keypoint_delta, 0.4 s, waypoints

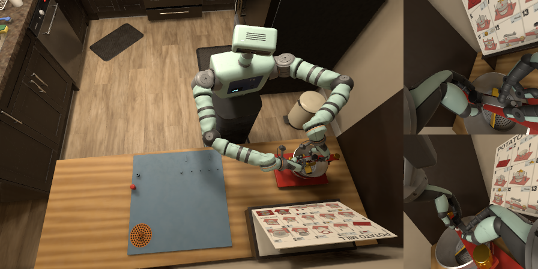R 475 990 333, 69 40 60, 65 0 -76, 0, tips 13 31 105, 13 48 105, 5 37 62. L 537 983 343, -1 100 0, -83 -1 55, 33, tips 13 -17 104, 18 -62 105, 3 -62 105. Base. Camera 1207, -1 90 43, 100 1 0

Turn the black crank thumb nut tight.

R499499501501501499501501499t500500500i500500500m500500500 L498498500490500484514500516t500501500i500500500m500500500 B500500501
